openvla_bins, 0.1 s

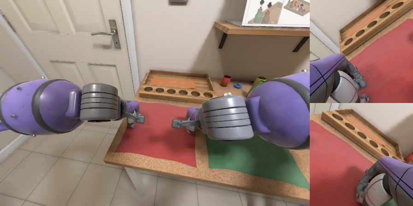R 127 101 405, 0 74 67, 16 -66 73, 0, tips 17 47 119, 21 57 123, 4 62 123, -12 62 121. L -80 77 429, 0 74 67, -16 66 -73, 16, tips 15 -33 124, 21 -63 125, 4 -66 125, -13 -62 121. Base. Head 8 42. Camera 360, 0 -74 -67

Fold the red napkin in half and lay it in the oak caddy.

128 128 128 128 128 128 45 128 130 128 128 128 128 128 129 128 128 126 128 128 128 128 128 128 128 5 128 126 127 128 129 128 128 129 128 128 128 128 128 128 128 128 128
